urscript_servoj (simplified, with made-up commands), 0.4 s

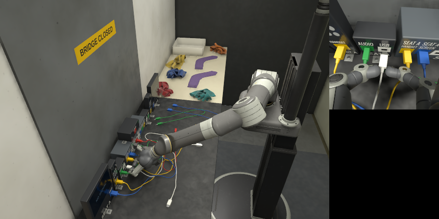R joints -82 76 -54 96 111 13 45, 660 396 47, 70 5 -71, 6 -100 -1, 9, tips 0 -19 160, 30 126 156, 0 13 160, -30 126 156. Torso joints 869. Camera 225 1206 1047, 24 -78 -58, -96 -27 -3
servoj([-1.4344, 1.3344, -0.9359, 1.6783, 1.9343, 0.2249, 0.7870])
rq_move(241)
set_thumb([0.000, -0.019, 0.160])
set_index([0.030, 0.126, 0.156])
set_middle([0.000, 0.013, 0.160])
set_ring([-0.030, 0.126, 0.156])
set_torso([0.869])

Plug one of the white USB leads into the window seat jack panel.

servoj([-1.5501, 1.5162, -1.0990, 1.7579, 2.3209, 0.4669, 0.5205])
rq_move(255)
set_thumb([0.000, -0.003, 0.149])
set_index([0.030, 0.125, 0.157])
set_middle([0.000, -0.010, 0.146])
set_ring([-0.030, 0.126, 0.155])
set_torso([0.871])
